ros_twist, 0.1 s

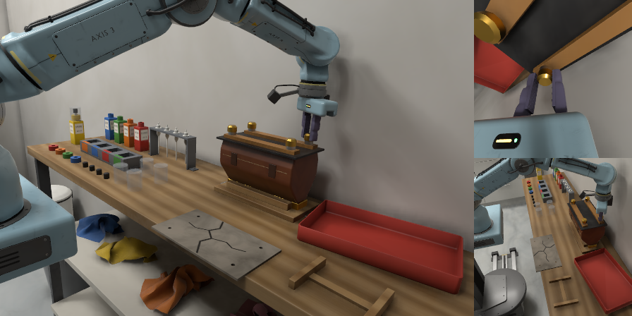R 681 -252 188, 0 1 -100, 43 90 1, 24. Base. Camera -27 -654 350, 72 63 -28, 67 -74 5

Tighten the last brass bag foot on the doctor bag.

twist: {linear: {x: 0.018, y: -0.020, z: 0.000}, angular: {x: 0.01, y: 0.00, z: -2.14}}
gripper: {position: 0.000}
cmd_vel: {linear: {x: 0.000, y: 0.000}, angular: {z: 0.00}}
